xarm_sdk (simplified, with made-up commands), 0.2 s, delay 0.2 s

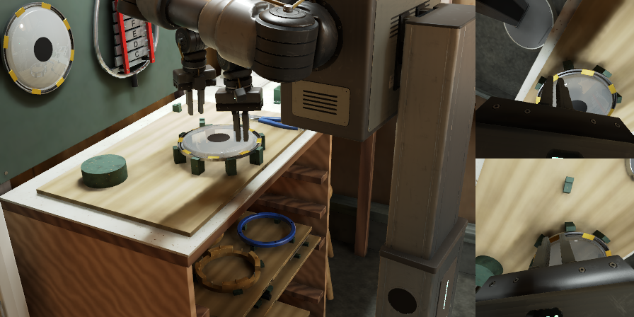R 587 -91 1020, 6 -1 -100, -50 -87 -2, 19. L 363 -8 1019, -6 1 -100, 89 45 -4, 8. Base. Camera -407 1026 1576, 55 -72 -43, -81 -59 -4
right.set_servo_cartesian([586.6, -91.0, 1019.7, -178.9, -3.5, -29.8])
right.set_gripper_position(150)
left.set_servo_cartesian([363.2, -7.8, 1019.3, -177.4, -2.1, 116.5])
left.set_gripper_position(62)
base.move(0.0, 0.0, 0.0)

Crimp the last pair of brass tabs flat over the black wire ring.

right.set_servo_cartesian([594.0, -156.7, 1079.0, -179.7, -0.7, -29.7])
right.set_gripper_position(618)
left.set_servo_cartesian([352.7, 57.8, 1077.5, -179.7, -0.5, 116.5])
left.set_gripper_position(514)
base.move(-0.1, 0.0, 0.0)
